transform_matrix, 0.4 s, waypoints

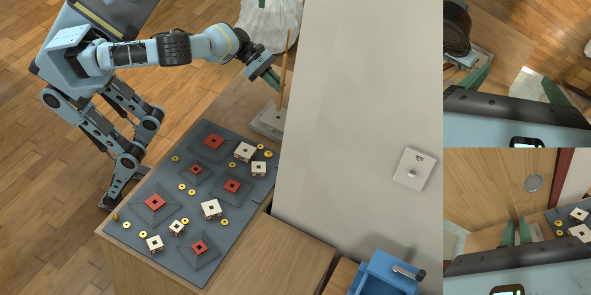R 684 -68 944, 83 -30 -48, -35 -94 -2, 11. L 566 162 1130, 0 0 -100, 0 100 0, 110. Base. Camera 854 -1401 2143, -17 64 -75, 96 29 2
right matrix: 0.439 -0.352 0.827 0.684 -0.184 -0.936 -0.301 -0.068 0.879 -0.020 -0.475 0.944; gripper: 0.011
left matrix: -1.000 0.001 0.000 0.566 0.001 1.000 -0.001 0.162 0.000 -0.001 -1.000 1.130; gripper: 0.110
base: 0.000 0.000 0.000

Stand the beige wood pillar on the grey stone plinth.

right matrix: 0.431 -0.307 0.848 0.683 -0.149 -0.952 -0.269 -0.058 0.890 -0.010 -0.456 0.928; gripper: 0.000
left matrix: -1.000 0.000 0.000 0.566 0.000 1.000 0.000 0.162 0.000 0.000 -1.000 1.130
